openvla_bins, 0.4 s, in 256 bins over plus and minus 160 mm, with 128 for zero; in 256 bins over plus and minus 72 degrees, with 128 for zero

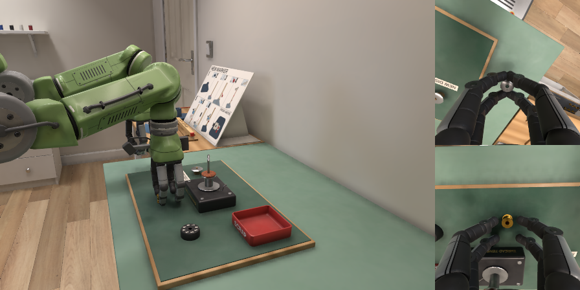R -116 114 721, 0 95 31, -38 -29 88, 30, tips 18 -23 147, 18 23 146, -18 22 146, -18 -23 146. L -227 11 930, 0 95 32, -74 -21 64, 0, tips 19 4 146, 18 -7 146, -18 -7 146, -18 4 146. Base. Camera 369, 0 -95 -32

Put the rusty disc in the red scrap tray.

130 83 113 128 128 128 52 128 130 128 128 126 128 128 127 128 128 130 128 128 128 128 128 128 128 0 128 128 128 128 128 128 128 128 128 128 128 128 128 128 128
